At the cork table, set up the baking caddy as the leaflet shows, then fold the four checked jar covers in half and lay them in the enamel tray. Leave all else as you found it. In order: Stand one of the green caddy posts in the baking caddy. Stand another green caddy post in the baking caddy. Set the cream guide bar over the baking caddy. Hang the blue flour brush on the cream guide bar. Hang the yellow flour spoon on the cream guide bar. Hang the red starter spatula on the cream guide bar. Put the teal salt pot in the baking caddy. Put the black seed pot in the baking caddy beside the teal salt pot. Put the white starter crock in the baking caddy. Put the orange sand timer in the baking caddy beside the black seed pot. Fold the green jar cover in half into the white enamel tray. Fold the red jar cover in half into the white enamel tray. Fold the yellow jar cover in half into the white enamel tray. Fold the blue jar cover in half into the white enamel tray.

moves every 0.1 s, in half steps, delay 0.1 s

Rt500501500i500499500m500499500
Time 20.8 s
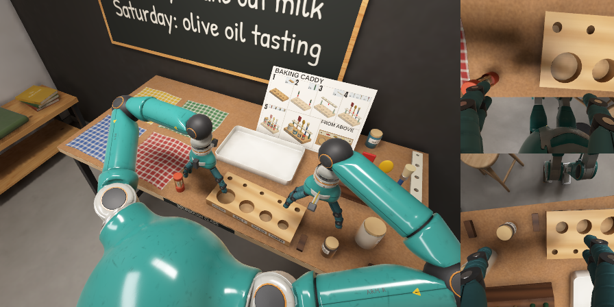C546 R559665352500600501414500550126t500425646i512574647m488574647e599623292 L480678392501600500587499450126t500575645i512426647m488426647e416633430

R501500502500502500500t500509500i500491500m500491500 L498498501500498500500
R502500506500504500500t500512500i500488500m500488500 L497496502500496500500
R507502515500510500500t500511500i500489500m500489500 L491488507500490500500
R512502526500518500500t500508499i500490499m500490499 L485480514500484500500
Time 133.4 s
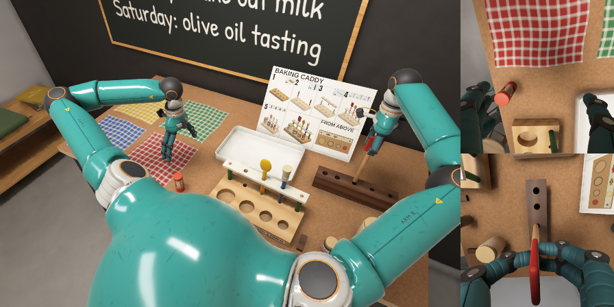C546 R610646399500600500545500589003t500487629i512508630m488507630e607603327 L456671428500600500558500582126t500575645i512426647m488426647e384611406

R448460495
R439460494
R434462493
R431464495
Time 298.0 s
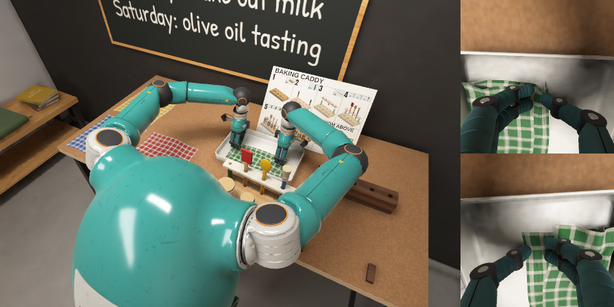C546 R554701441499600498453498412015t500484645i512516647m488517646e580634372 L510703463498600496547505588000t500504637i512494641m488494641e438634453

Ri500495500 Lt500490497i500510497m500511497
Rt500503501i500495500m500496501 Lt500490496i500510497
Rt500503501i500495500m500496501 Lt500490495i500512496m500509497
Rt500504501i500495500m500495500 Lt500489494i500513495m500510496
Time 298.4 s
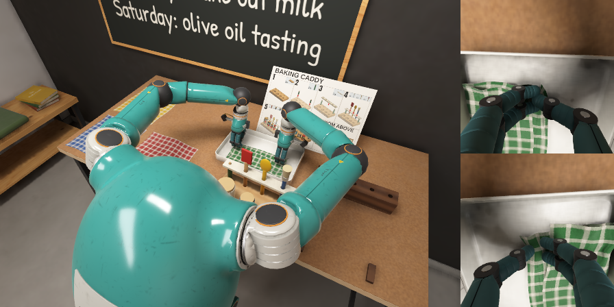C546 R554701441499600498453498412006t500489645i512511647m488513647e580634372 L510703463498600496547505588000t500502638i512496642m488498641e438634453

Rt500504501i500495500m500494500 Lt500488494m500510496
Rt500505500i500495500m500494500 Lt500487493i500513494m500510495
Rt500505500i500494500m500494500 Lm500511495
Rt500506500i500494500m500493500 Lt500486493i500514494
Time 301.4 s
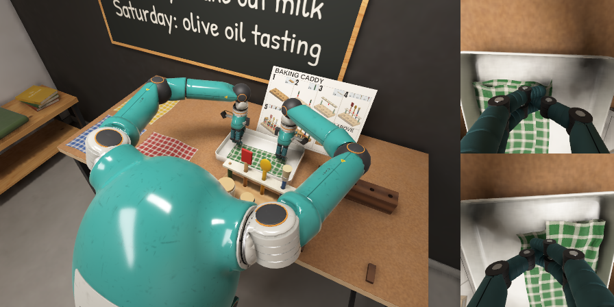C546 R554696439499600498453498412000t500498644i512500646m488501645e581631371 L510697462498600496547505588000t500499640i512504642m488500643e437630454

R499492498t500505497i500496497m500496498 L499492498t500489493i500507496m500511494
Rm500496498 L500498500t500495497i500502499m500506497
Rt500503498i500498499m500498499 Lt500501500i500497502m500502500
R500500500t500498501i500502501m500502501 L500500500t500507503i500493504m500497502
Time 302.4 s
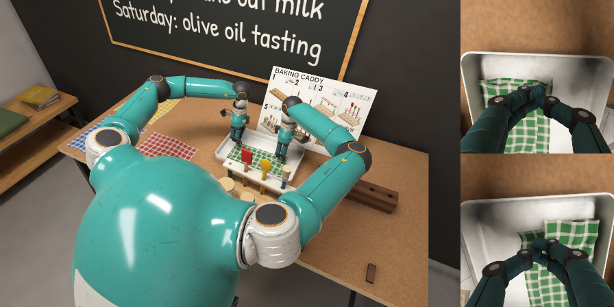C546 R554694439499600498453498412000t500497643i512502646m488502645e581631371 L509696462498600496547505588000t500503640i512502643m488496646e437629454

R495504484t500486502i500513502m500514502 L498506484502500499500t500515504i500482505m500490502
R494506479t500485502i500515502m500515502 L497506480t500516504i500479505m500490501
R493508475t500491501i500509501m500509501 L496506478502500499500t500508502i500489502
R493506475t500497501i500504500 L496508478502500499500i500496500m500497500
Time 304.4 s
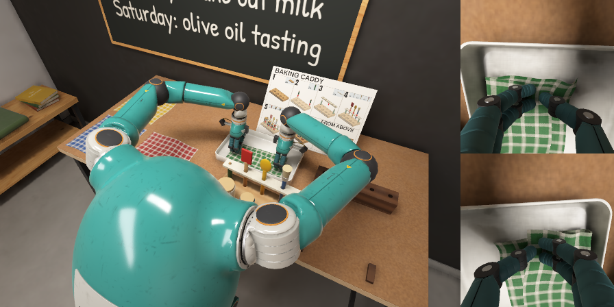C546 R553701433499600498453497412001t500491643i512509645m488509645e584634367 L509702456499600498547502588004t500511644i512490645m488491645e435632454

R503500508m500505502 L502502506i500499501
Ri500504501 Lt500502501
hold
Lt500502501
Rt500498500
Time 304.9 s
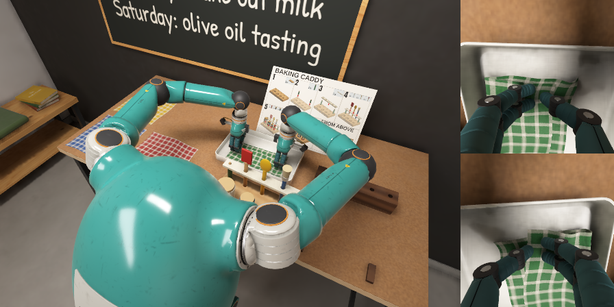C546 R553700434499600498453498412011t500486645i512514647m488514647e584634368 L509702457499600498547502588006t500512644i512489646m488490646e436632454

R501498502t500490500i500507500m500507500 L501500502t500502501m500499500
R500492503t500485500i500510500m500510500 L501494502t500503501i500498500m500497500
R499486506t500486500 L501490504498500501500t500504501i500496500m500495500
R501480507498500501500t500496500 L502484506497500502500i500495501m500495501
R500482513t500502500 L504484512
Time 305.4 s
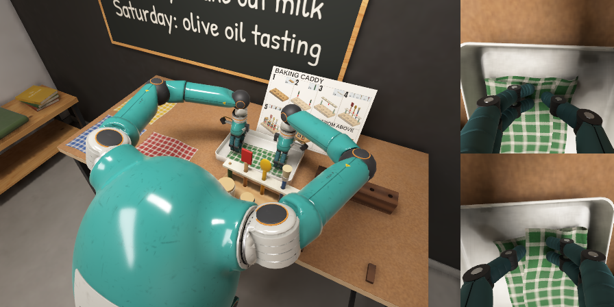C546 R553698435499600498453497412033t500472645i512522647m488522647e584633369 L509700457499600497547503588012t500515645i512487646m488487646e436631454

R502490522 L509490518i500498500
R502498529 L511498524t500501500i500499500m500499500
R504500532 L511500527
R504504528 L508502524
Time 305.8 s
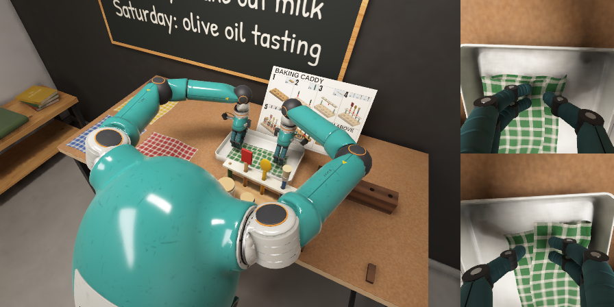C546 R553696440498600497453496412031t500475645i512524647m488523647e580633373 L511699461498600496547504588016t500517645i512484647m488484647e439631453

R502510519 L505506514
R501514507 L502512506
R501516502 L500514503
R501514502 L501512502
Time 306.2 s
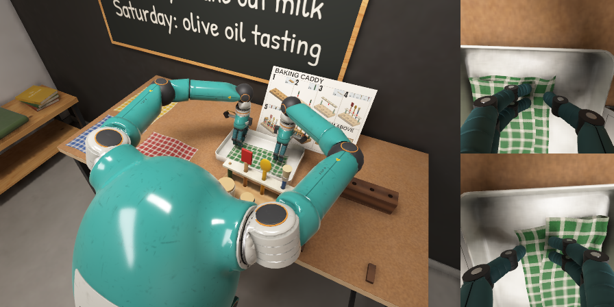C546 R554698443498600497453497412031t500475645i512524647m488523647e578635374 L512700464498600496547504588016t500517645i512484647m488484647e440632453

R500512500 L501510502
R500510500 L500508500
R500508500 L500506500
L500508500
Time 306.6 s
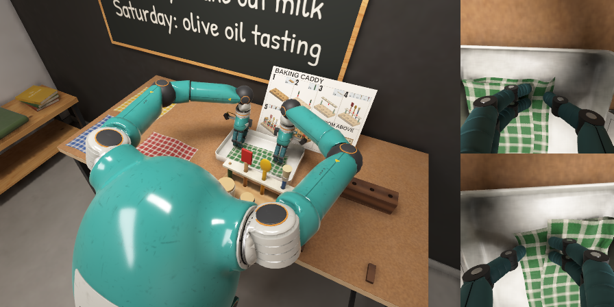C546 R554700443498600497453497412031t500476645i512524647m488523647e578635374 L512702464498600496547504588016t500517645i512484647m488484647e441633452

R499506498
hold
hold
R499498498e500492503 L498506497t500503501i500497500m500497500
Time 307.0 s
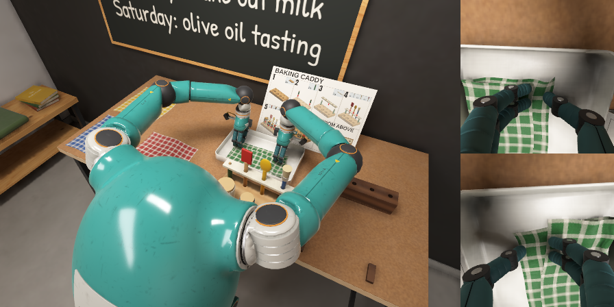C546 R554700443499600498453497412031t500476645i512524647m488523647e578635374 L513702464498600496547504588015t500517645i512484647m488484647e441633452

R499492498t500499501 L496506495t500506501i500494500m500494500
R498492497 L495506494t500507501i500493500m500493500
R498498494 L495506494t500508501i500494500
R499508496t500501500 L495506494t500509501i500493500
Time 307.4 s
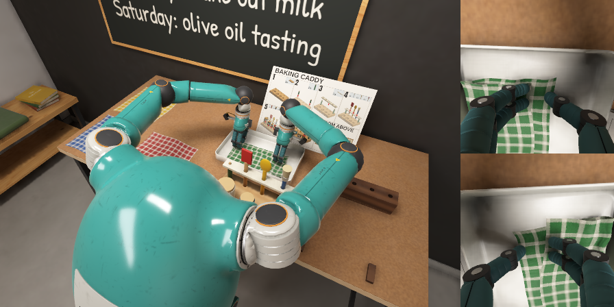C546 R553699442498600497453497412032t500475646i512524647m488523647e578634374 L512702464498600497547504588024t500520645i512479646m488479646e440633453

R500514500 L496508495t500510501i500496500m500496500
L496508495t500510501
R499508498t500497500i500503500m500503500 L496506495t500512501i500497500m500495500
R498508497t500495500 L498506497t500511501
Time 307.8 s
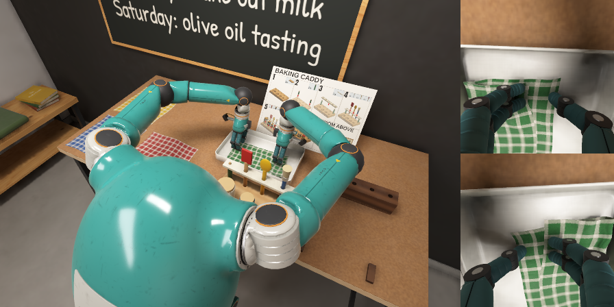C546 R553700442499600498453497412030t500476645i512524647m488523647e578635374 L511702462498600497547504588034t500526645i512475646m488475646e439633453

R498508494t500494500i500503500m500504500 L498506497t500512501i500495500m500495500
R498506494t500492500i500504500m500504500 L496508498t500510501
R498506494t500492500i500505500m500504500 L496508498t500511501i500495500m500495500
R498506494t500490501i500508500m500505500 L495506496t500510501
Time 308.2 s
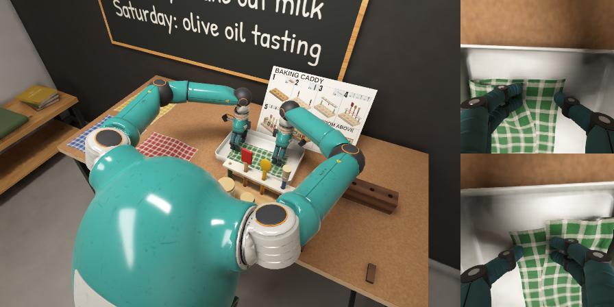C546 R553701441499600498453497412040t500471645i512527646m488528647e579635373 L511702461499600497547503588046t500533645i512470646m488470646e438633453

R498506494t500491501i500508500m500505500 L495506496t500512500i500495500m500495500
R498506494t500490501i500509500m500507500 L496508498t500510500
R498506494t500491500i500504500m500504500 L496508498
Ri500501500 Lt500504501i500501500m500501500
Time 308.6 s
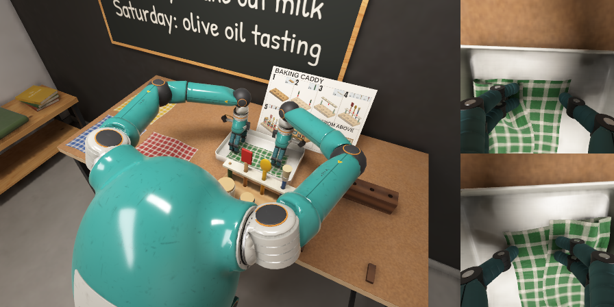C546 R552701440499600498453498412056t500462645i512536646m488534647e580635372 L510702460499600497547503588058t500541645i512466646m488466646e437633453

Ri500498500 L498506501t500494500i500506499m500506499
R500506500t500499501 Lt500485499i500511499m500511499
Rt500505500i500496499m500495499 Lt500479497i500514498m500514498
Rt500515498i500490498m500489498 Lt500483497
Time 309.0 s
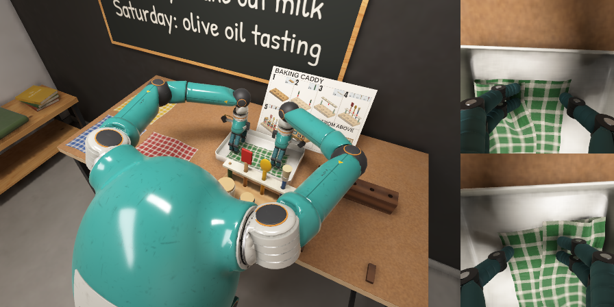C546 R552701440499600498453498412059t500459645i512535646m488534647e580635372 L510702460499600497547503588045t500534645i512472646m488473646e437633453

Rt500522496i500485497m500484497 Lt500491499i500507499m500507499
Rt500501501i500503501m500505501 Li500504500m500505500
Lt500500502i500502501m500503501
Rt500487503 Lt500501502m500501501
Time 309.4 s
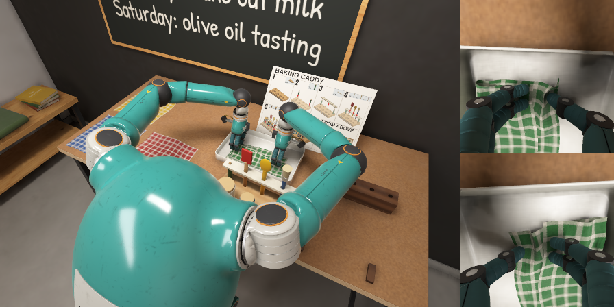C546 R552701440499600498453497412038t500473644i512528645m488527646e580635372 L510702460498600497547504588023t500522643i512481644m488482645e437633453

Rt500489502 Lt500502501i500500501
Lt500502501
Rt500493501 Li500500501m500500501
hold
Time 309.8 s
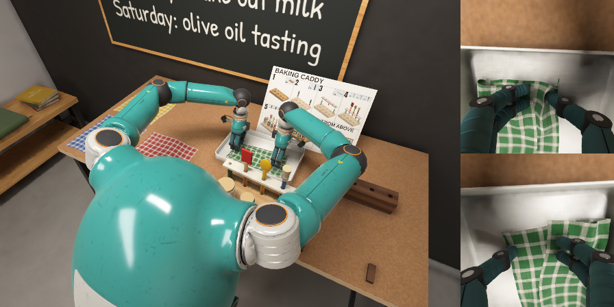C546 R552700440499600498453498412055t500462646i512535647m488535647e580635372 L510702460498600497547504588023t500522644i512482645m488482645e437633453

R502508499 Li500499501
Rt500498501 Lt500502501
Rt500499501
Rt500500501
hold
Rt500501500
Rt500501500
Rt500502500
Rt500502500
Rt500502500
Rt500503500
hold
Rt500503499
Rt500503499
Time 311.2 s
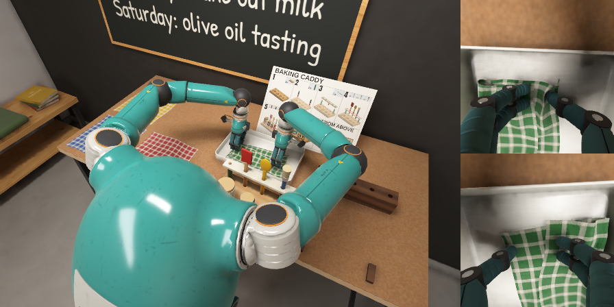C546 R552701440499600498453498412053t500465645i512535647m488535647e580635372 L510702460498600496547504588023t500522644i512482646m488483646e437633453

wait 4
R500502497t500500501 L500502500m500499500
R502498499 L500498500i500497501m500497501
R500492500 L501494502t500502501i500495500m500495500
R501488502500500500500t500504500i500496500m500496500 L503488500502500499500t500504501i500493500m500492500
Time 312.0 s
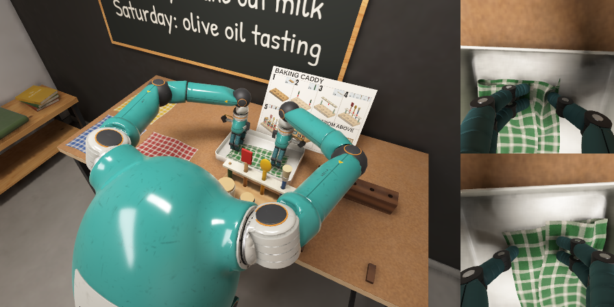C546 R552700440499600497453497412053t500465646i512535647m488535647e580634372 L510702460498600496547504588027t500524645i512480646m488480646e437633453

R501486504t500505500i500495500m500495500 L503486500i500494500
R502488506t500505500i500495500m500495500 L502488503
R503494510t500504500i500495500m500495500 L505494506
R504496515t500504499m500497499 L506496508
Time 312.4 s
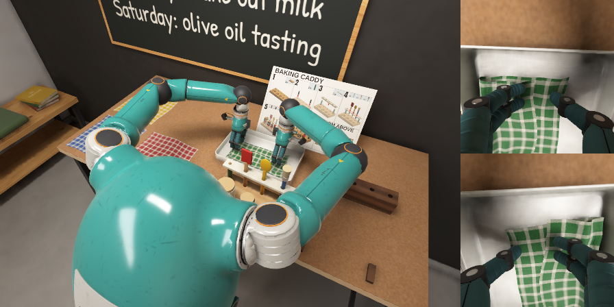C546 R552697441499600498453497412043t500470646i512530647m488530647e579633373 L511699461499600497547503588035t500527645i512475646m488474646e438631453

R504498515t500510497i500492498m500492498 L506498508
R503498510t500503499i500498499m500497499 L505498506
Rt500498501i500500501m500500501 L502500503
Ri500502501m500502501
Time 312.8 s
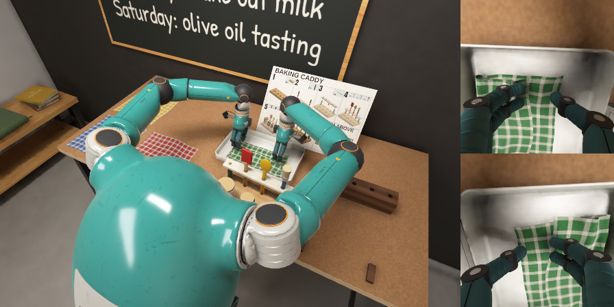C546 R553697443499600497453497412032t500476644i512525646m488525646e578633374 L512698462499600497547503588036t500527645i512474646m488474646e439631453

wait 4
R500502500
hold
R500502500
hold
hold
R498504501t500498500i500502500m500502500 L501504502t500501500i500499500
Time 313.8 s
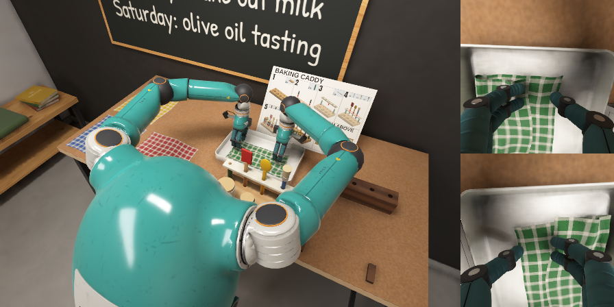C546 R553697443499600498453497412038t500472646i512527647m488527647e578633374 L512698462499600497547503588036t500527645i512474646m488474646e439631453

R497508500 L504508502
R497512500i500502500 L507510502
R496512501 L507512502
R496512501 L502512503
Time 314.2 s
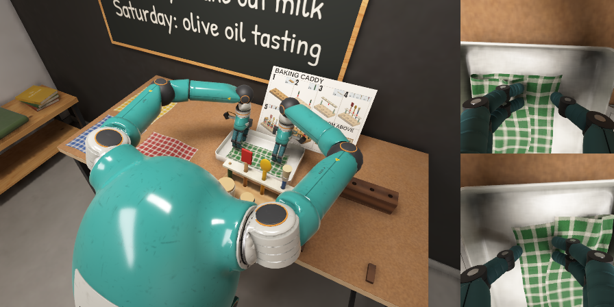C546 R553699443499600497453497412041t500470646i512529647m488528647e577634375 L513700463498600497547503588037t500528645i512474646m488474646e440632453

R498510501 L501510502
R500510500 L501508502
R500508500 L500508500
R500510500 L500510500
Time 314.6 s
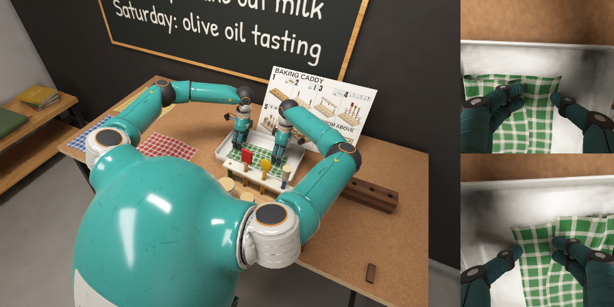C546 R552701443499600498453498412041t500470645i512529647m488529647e577635375 L513702463499600497547503588036t500527645i512474646m488474646e441633452

R500512500 L500512500
hold
L499510498
L499510498498500501500t500502501
Rt500498501
Rt500503500i500496500m500496500 Lt500498501i500504500m500503500
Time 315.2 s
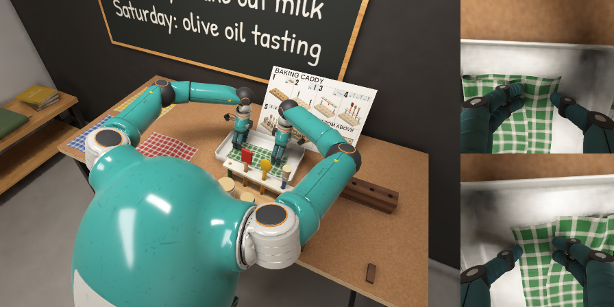C546 R552701443499600498453498412041t500471645i512529646m488529646e577635375 L513702463499600498546502589036t500527645i512474646m488474646e440633452

Rt500504500i500495500m500495500 Lt500497501m500504500
Li500504500
R500512497t500504500i500496500m500495500 Lt500496500i500504500m500504500
Rt500504500i500496500m500495500 Lt500496500i500504500m500504500
Rt500504500i500496500 Li500504500m500504500
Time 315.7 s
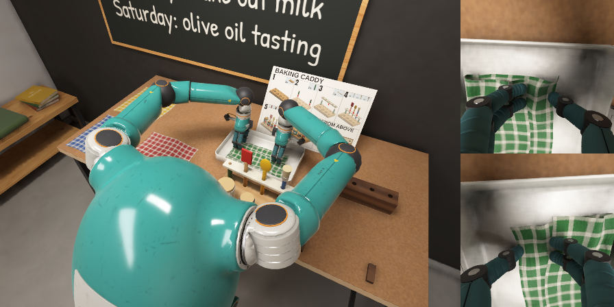C546 R552701444499600499453498412034t500473645i512524646m488523646e577635375 L513702463499600498547502588027t500523645i512478646m488478646e441633452

Rt500499500i500496500m500496500 Lt500497501i500504501m500504501
Ri500496500m500496500 Lt500497501i500504501m500504501
Ri500496500m500496500 Lt500497501i500504500m500504500
Rm500496501 Lt500496501i500505500m500505500
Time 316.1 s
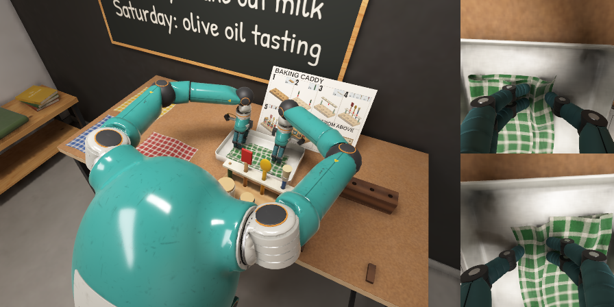C546 R552701443499600499453498412029t500473645i512519646m488519646e577635375 L513702463499600498547502588018t500518645i512483647m488483647e441633452

Rt500499501i500497501m500496501 Lt500496500i500505500m500505500
Ri500497501m500496501 Lt500496500i500504500m500505500
Ri500496500m500495500 Lt500496500i500504500m500505500
Ri500496500m500495500 Li500504500m500505500
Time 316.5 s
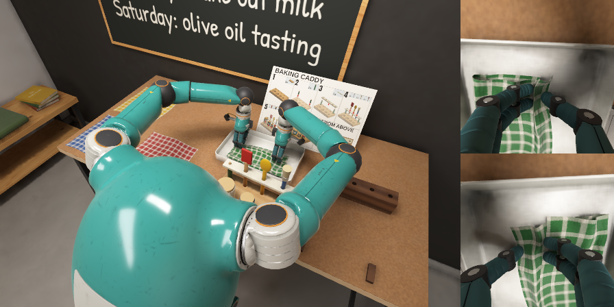C546 R552701443499600498453498412026t500472645i512515646m488514647e577635375 L513702463499600498547503588007t500513645i512488646m488489646e441633452

Ri500496500m500495500 Lt500497501i500504501
Ri500496500m500495500 Lt500497501i500504501m500504501
Ri500496500m500496500 Lt500496500i500504500m500505500
Ri500496500m500496500 Lt500495500i500505500m500505500
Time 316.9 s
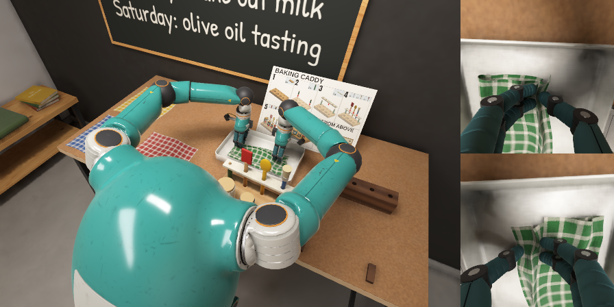C546 R552701443499600499453498412020t500472645i512510646m488508646e577635375 L513702463499600498547503588001t500510646i512492647m488492647e441633452

Rm500496500 Lt500500499i500506500m500506500
Ri500497500m500496500 Lm500502499
Ri500497500m500496500 Lt500497499i500502499m500503499
Ri500497501m500496500 Lt500486494i500508495m500509495
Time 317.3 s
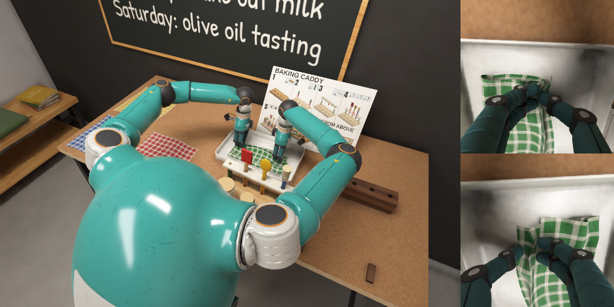C546 R552701443499600499453498412016t500472645i512506646m488504646e577635375 L513702463499600497547503588000t500511646i512496647m488495647e441633452

Ri500497501 Lt500476488i500515491m500517491
Ri500497501 Lt500470482i500522487m500523487
Rt500500501m500501500 Lt500472483i500521488
Rt500511497i500494497m500493497
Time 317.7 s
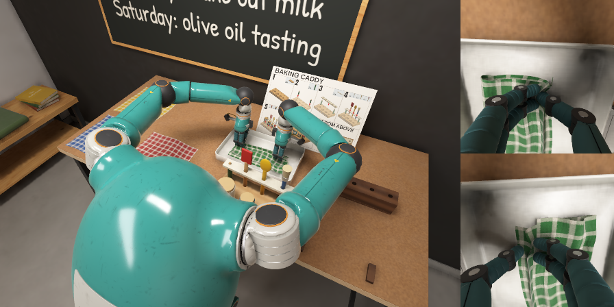C546 R552701443499600499453498412012t500472645i512502646m488501646e577635375 L513702463499600498547503588000t500508645i512496646m488497646e441633452

Rt500523492i500487492m500485492 Lm500521488
Rt500530487i500481488m500479488
Rm500483490
Ri500485492
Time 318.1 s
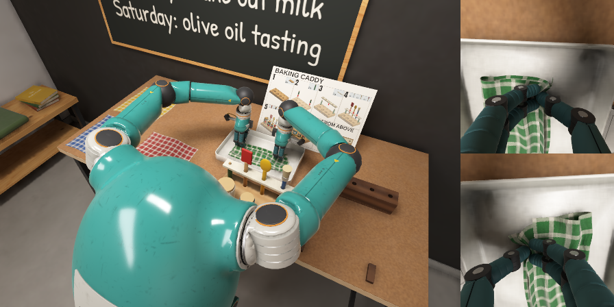C546 R552701444499600498453498412000t500482643i512496642m488495643e577636375 L513702463499600497547503588000t500507645i512496646m488497646e441633452

hold
Ri500486492
Rt500521490
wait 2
R502502499 L497506500
R502496499i500486492 L497500500
R502490499 L500494500
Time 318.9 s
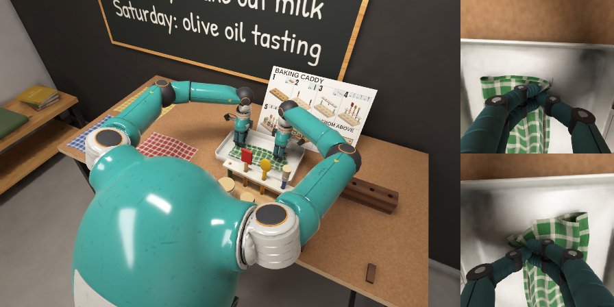C546 R552701443499600498453497412000t500484642i512494642m488494643e577636375 L513702463499600497547503588000t500507645i512497646m488497646e441633453

R499484498 L500486500
R499482498 L500482500
R499480498e503482500 L497480500
R498476497 L497478500
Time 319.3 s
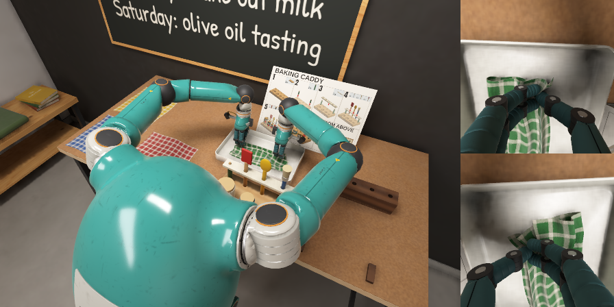C546 R552698443499600498453497412000t500484642i512494643m488493643e578634374 L513699463499600497547503588000t500507645i512497646m488497646e440632453

R498472494 L499474498
R497470492 L499470498
R497472492 L499470498
R498472494 L499470498
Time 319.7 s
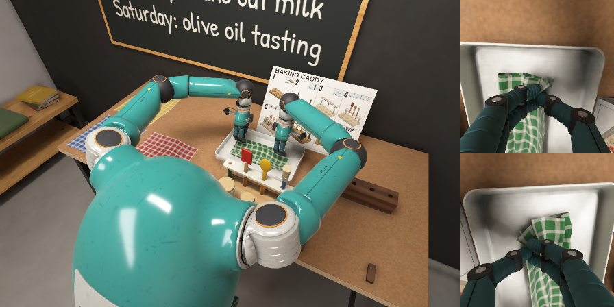C546 R551691442499600498454497411000t500484642i512494643m488493643e579629374 L513693463499600497547503588000t500507645i512497646m488497646e439628453

R498472494 L499470498
R496476495 L499476498
R498482497 L499482498
R499490498 L499490498
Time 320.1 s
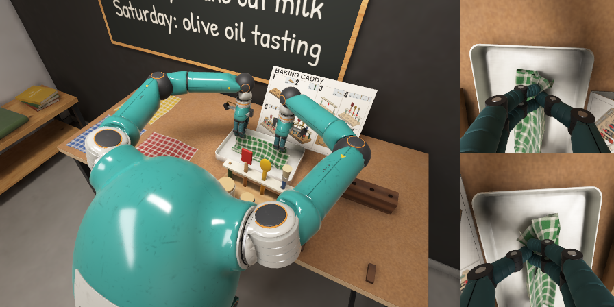C546 R551686441499600498453497412000t500484642i512494643m488493643e580627373 L513687462499600497547503588000t500507645i512497646m488497646e439625453

hold
hold
hold
hold
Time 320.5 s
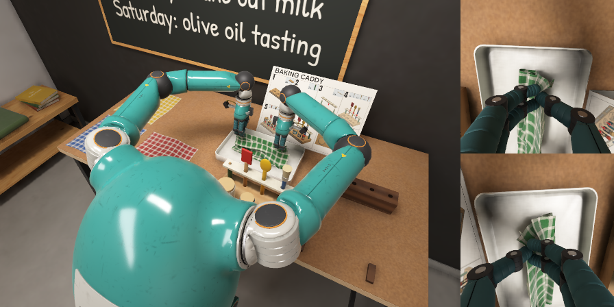C546 R551685440499600498453497412000t500484642i512494643m488493643e580627373 L513686462499600497547503588000t500507645i512497646m488497646e439625453

hold
hold
hold
hold
hold
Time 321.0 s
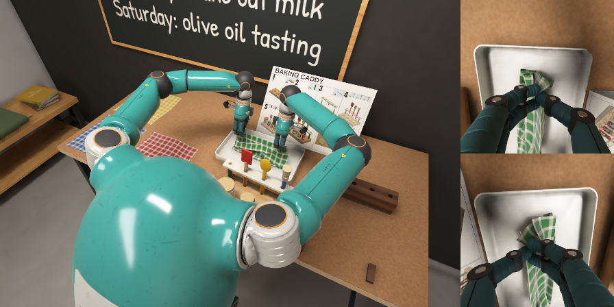C546 R551685440499600498453497412000t500484642i512494643m488493643e580627373 L513686462499600497547503588000t500507645i512497646m488497646e439625453

hold
hold
hold
R500494500502500499500 L501494502
R500486500 L501486502502500499500
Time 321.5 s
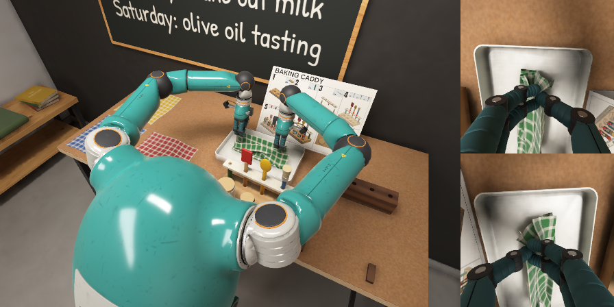C546 R551685440499600498453497412000t500484642i512494643m488493643e580626373 L513686462499600497547503588000t500507645i512497646m488497646e439625453

R502468499503500498500 L501468502506500498500
R502452499505500496500 L500454503506500498500
R500444500508500497500 L500446503506500495500
R500446500508500497500e504466492 L500444503506500495500
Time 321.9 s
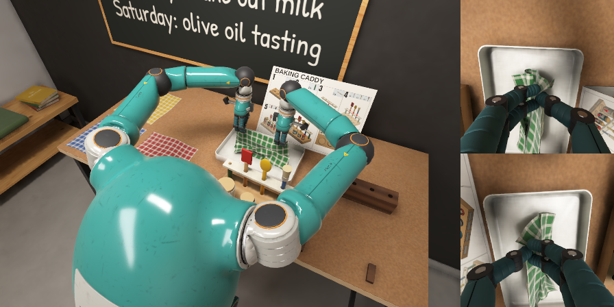C546 R551678440500600500454501411000t500485642i512494643m488493643e581623372 L513679463500600500547500588000t500507645i512497646m488497646e438622453

R501444502506500495500 L500444503508500497500
R503444500506500495500 L501442502508500497500
R504444502508500497500 L501446504508500497500
R504444505508500497500 L503444508508500497500
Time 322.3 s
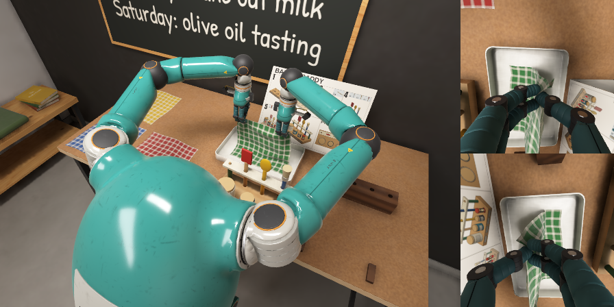C546 R551664440504600507454508412000t500485642i512494643m488494643e581615370 L513665463504600506547493588000t500507645i512497646m488497646e436613453

R506446511508500494500 L506446511509500495500
R509448515509502493500i500485491 L508448514511500494500
R511446517511500494500 L508448517511500494500
R512448516511500494500 L509448518511500494500
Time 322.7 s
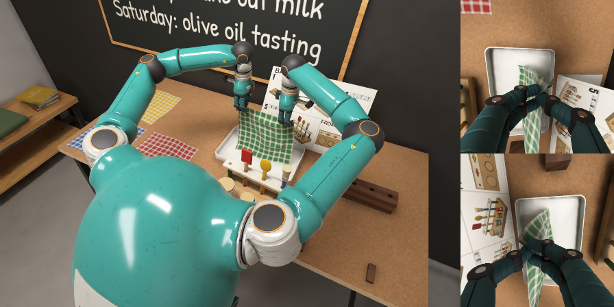C546 R552652443508599513454516413000t500485642i512494643m488494643e580609370 L515653466508599513546485587000t500507645i512496646m488497646e436608452

R512452519512500493500e493468498 L512450519511500494500
R514456522512500493500e491472502 L512456521511500494500
R517464525509500493500 L515464526511500494500
R516472528509500493500 L518472529511500494500
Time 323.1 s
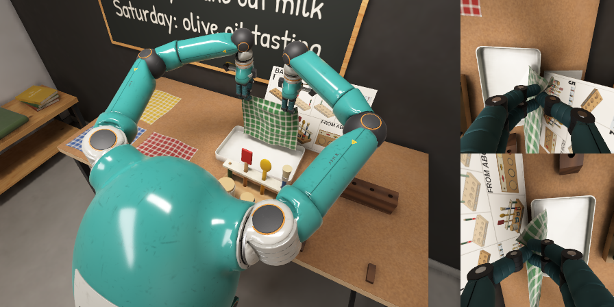C546 R555643447512597521455524414000t500485642i512494643m488494643e579605370 L517644470511597520546477586000t500507645i512496646m488497646e437604451

R519476531511500494500 L517476532511500494500
R518480529509500495500 L516478531508500494500
R512486521506500495500 L512484521506498495500
R507492512 L507492512
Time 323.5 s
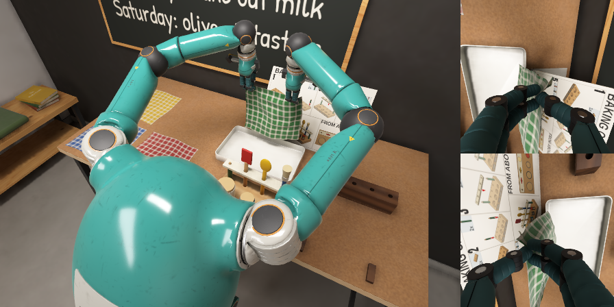C546 R559637454516595528456533416000t500485642i512494643m488494643e576603372 L521638477516595527544468584000t500507645i512496646m488497646e440602449

R504496505
L501498502502500499500
hold
hold
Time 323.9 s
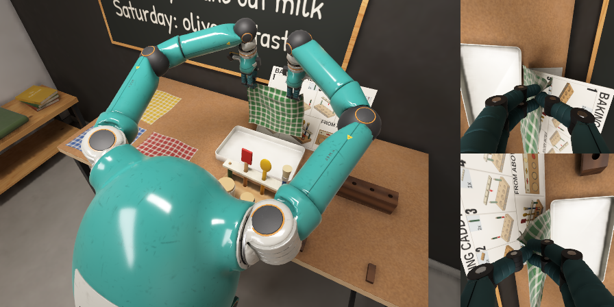C546 R559636455517594529457533416000t500485642i512494643m488494643e576602372 L522637478517594529544467584000t500507644i512496646m488497646e441601449

hold
hold
hold
hold
